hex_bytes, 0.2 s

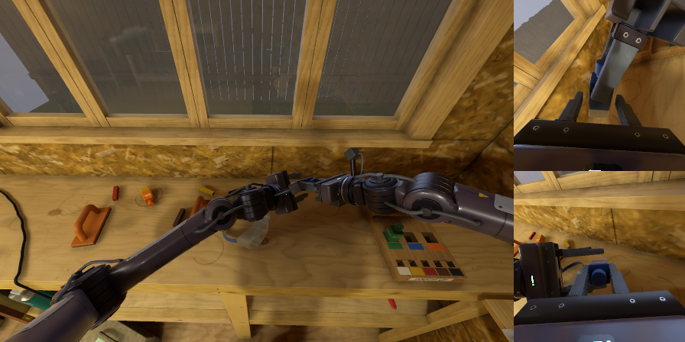R 152 434 408, -52 54 66, 84 18 51, 32. L 134 460 423, 70 36 62, 29 65 -70, 56. Base. Head 0 43. Camera 1646, 0 69 73, 100 0 0

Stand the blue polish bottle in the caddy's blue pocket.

8047FE7EA800800800C0B7E97FF7E68008008007DE800800800800800
